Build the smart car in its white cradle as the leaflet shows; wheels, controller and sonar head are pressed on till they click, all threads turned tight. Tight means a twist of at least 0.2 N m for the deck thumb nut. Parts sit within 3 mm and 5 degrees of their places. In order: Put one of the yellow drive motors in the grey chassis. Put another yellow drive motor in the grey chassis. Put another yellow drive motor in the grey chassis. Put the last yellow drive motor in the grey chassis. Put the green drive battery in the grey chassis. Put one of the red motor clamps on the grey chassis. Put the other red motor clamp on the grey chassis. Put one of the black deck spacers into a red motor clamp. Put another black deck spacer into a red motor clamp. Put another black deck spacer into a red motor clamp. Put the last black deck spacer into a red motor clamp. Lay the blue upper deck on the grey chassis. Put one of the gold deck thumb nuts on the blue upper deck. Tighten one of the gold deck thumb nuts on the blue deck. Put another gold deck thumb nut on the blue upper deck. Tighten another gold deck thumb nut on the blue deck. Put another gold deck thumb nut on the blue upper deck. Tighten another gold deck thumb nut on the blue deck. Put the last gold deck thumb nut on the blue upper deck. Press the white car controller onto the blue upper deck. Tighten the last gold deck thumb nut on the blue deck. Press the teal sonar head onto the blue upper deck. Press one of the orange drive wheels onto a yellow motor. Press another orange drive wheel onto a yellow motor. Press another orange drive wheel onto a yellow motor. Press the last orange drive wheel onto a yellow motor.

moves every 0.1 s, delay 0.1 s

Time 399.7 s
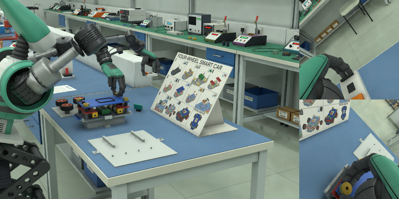C516 R462614699500600499565499424020t514528624i524563625m506564625r490543556l478542551e443546636 L499611794500600502411500454059t514490624i523416626m506416625r490457556l478458551e394573769

R499499499500439500500t500497500i500504500m500504499
R499499498500436500500t500498500i500504500r500499502l500499501e503512441
R499499499500436500500m500503500r500498504
R499499499500436500500r500497505l501498505e501529438
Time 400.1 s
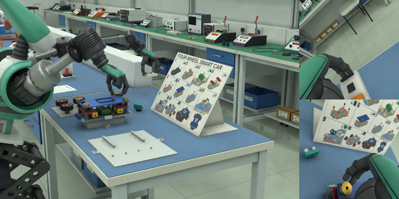C516 R462614699500600499600500499028t515525624i524568626m506568625r490542557l478541552e444548618 L499611794500600502411500454059t514490624i523416626m506416625r490457556l478458551e394573769

R499500499500438500500r500499506l500500504
R500500499500441500500l500499503e497532454 Lt502482498
R500500499501444501500r500501503l500500502
R501499500501447501500i499500500r500500502
